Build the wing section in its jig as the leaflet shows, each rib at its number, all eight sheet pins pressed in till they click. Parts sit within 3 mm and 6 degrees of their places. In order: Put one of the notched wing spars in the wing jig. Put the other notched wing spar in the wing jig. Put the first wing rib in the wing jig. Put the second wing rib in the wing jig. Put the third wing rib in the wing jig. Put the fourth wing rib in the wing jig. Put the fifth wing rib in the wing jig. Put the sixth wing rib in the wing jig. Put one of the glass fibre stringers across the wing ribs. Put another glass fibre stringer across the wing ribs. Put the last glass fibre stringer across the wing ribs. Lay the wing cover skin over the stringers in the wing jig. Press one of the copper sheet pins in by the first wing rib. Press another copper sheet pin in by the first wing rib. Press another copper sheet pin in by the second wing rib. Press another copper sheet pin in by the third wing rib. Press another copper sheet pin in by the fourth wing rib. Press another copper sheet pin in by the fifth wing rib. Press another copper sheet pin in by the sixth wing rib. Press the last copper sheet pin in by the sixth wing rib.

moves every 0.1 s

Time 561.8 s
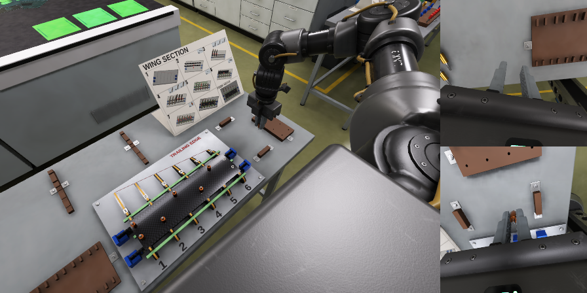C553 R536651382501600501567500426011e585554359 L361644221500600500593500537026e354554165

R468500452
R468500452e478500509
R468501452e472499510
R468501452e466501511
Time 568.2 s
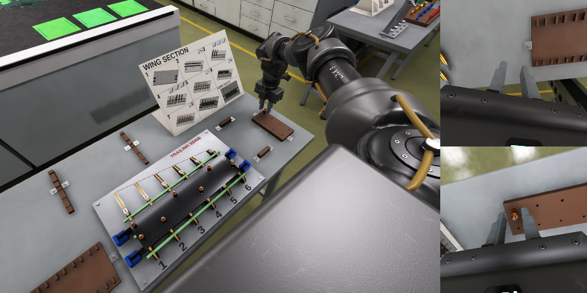C553 R550666422501600500567500426028e558569365 L361644221500600500593500537026e354554165

R500509499
hold
hold
R501499500500500500472
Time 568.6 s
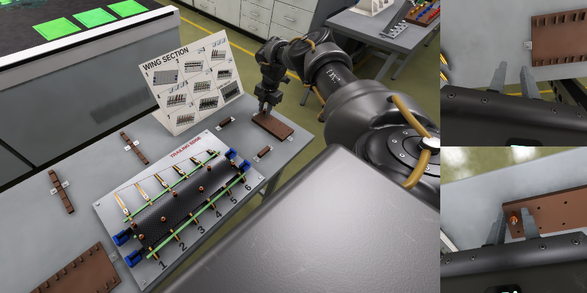C553 R550669422501600500567500426028e557571365 L361644221500600500593500537026e354554165

hold
hold
R500500500
hold
hold
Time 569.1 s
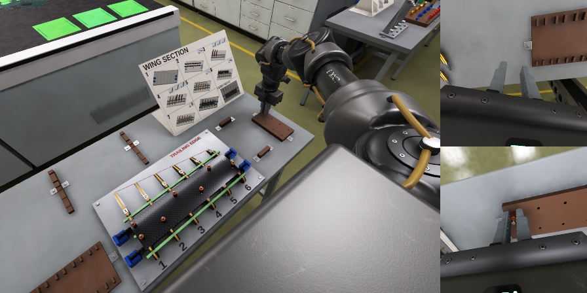C553 R550669422501600500567500426011e557571365 L361644221500600500593500537026e354554165

R500483500
R499466499
R494457490
R487461479e530465497
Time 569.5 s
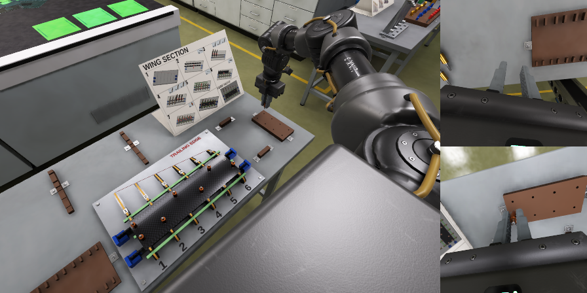C553 R549655420501600501567500426011e564562365 L361644221500600500593500537026e354554165

R479475467e530475495
R472491457e525488494
R468499453e518495495
R468500453
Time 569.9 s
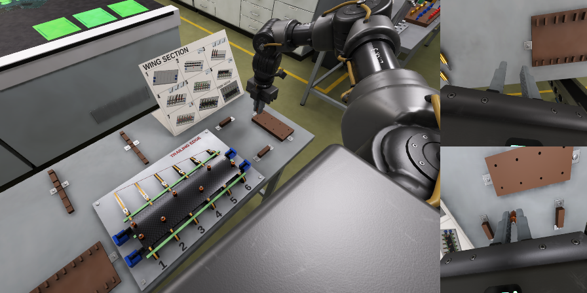C553 R537651402501600501567500426011e574555363 L361643221500600500593500537026e354554165

R468501452
R468501452
R468500452
R468500452e488500504
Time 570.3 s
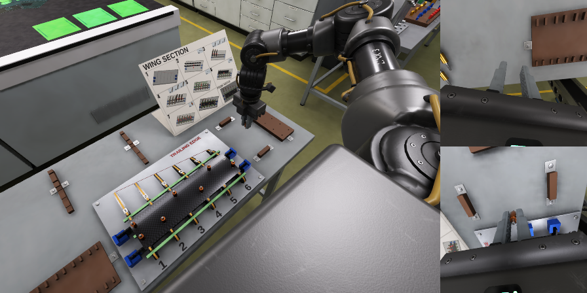C553 R523651383501600501567500426011e575555363 L361643221500600500593500537026e354554165

R468501453e482500505
R468501452e477501506
R469500452e473502506
R470501454e468504506
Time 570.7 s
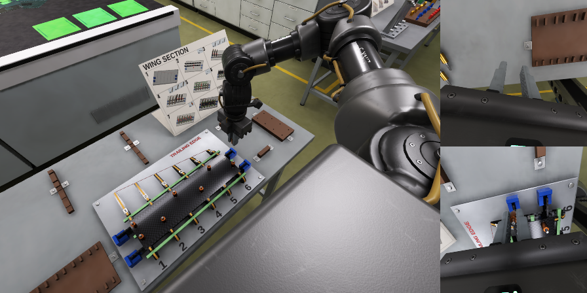C553 R510651363501600501567500426011e566556365 L361644221500600500593500537026e354554165

R475505463e469506505
R482509472
R491507486
hold
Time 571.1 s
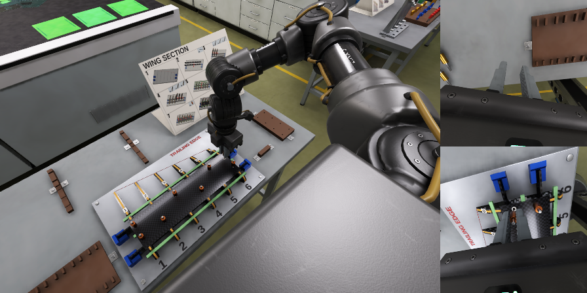C553 R504652353501600500567500426011e556557367 L361643221500600500593500537026e354554165

hold
hold
R500500500
R500502500
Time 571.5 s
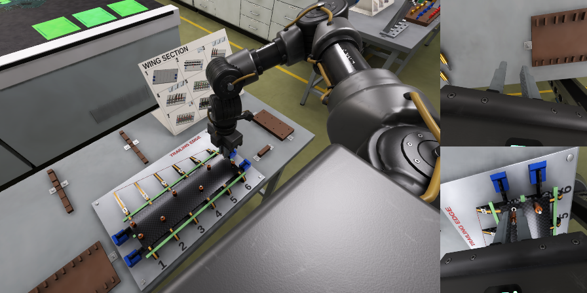C553 R504653353500600500567500426011e556557367 L361643221500600500593500537026e354554165

R500504499
R500506499
R500506500
R501506500
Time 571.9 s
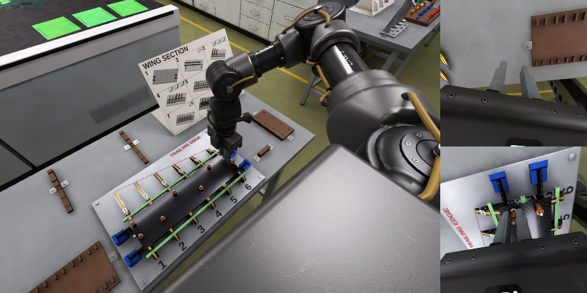C553 R503655353500600500567500426011e555558367 L361643221500600500593500537026e354554165

R500507500
R500508500
R500508500
R500509500
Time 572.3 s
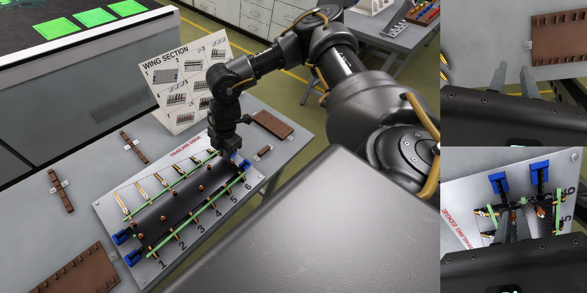C553 R503657354501600501567500426011e555560367 L361643221500600500593500537026e354554165

hold
hold
R500500501
hold
hold
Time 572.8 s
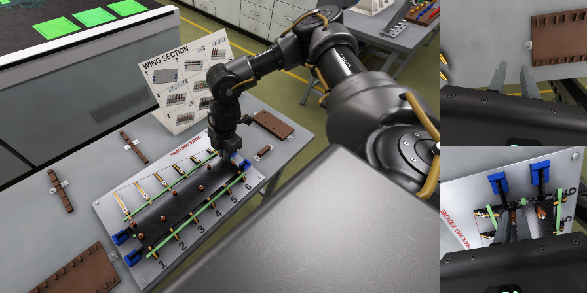C553 R504657353501600500567500426011e555560367 L361643221500600500593500537026e354554165

hold
R500501500
hold
R500501500500500500517
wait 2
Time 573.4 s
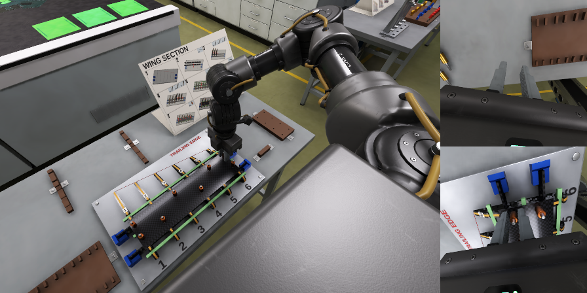C553 R503657353500600500567500426024e555560367 L361643221500600500593500537026e354554165

hold
R501495500
R501483499
R502471499
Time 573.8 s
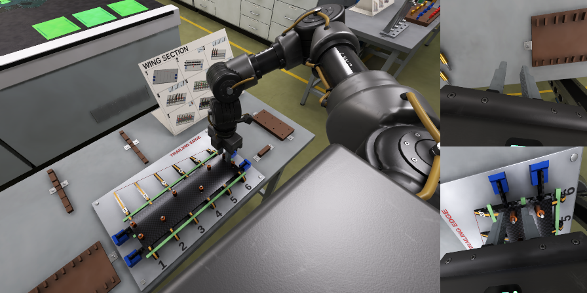C553 R504654353500600500567500426028e556559367 L361643221500600500593500537026e354554165

R506463499e509471499
R513461497e513466497
R521462496e523468495
R523467495e524473493
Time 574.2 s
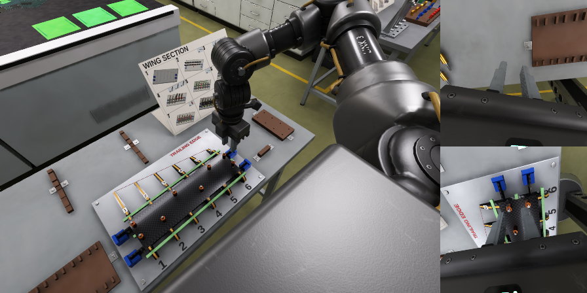C553 R509639352500600501567500426028e563546366 L361643221500600500593500537026e354554165

R519476496e520478494
R513486497e514487496
R506493499e507494498
hold
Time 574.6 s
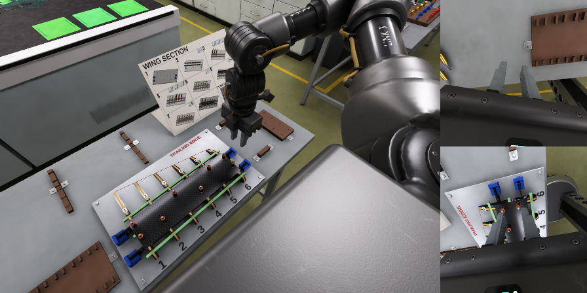C553 R514632351500600500567500426028e569540364 L361643221500600500593500537026e354554165

hold
hold
hold
hold
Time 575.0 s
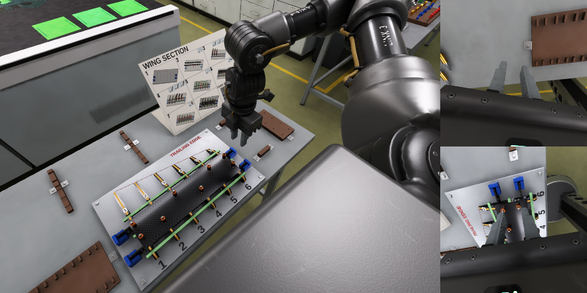C553 R514632351500600500567500426028e569540364 L361643221500600500593500537026e354554165

hold
hold
hold
hold
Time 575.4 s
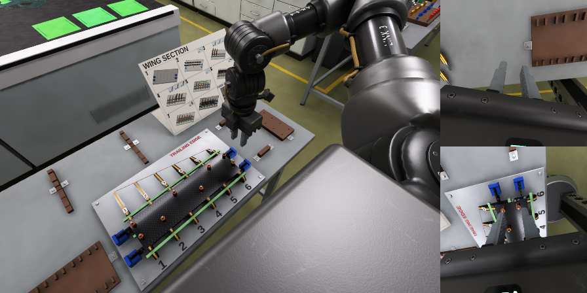C553 R514632351500600500567500426028e569540364 L361643221500600500593500537026e354554165

hold
hold
hold
hold
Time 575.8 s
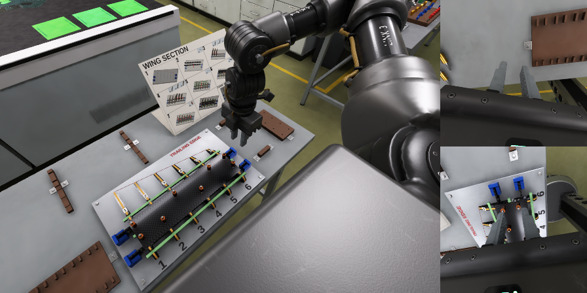C553 R514632351500600500567500426028e569540364 L361643221500600500593500537026e354554165

done
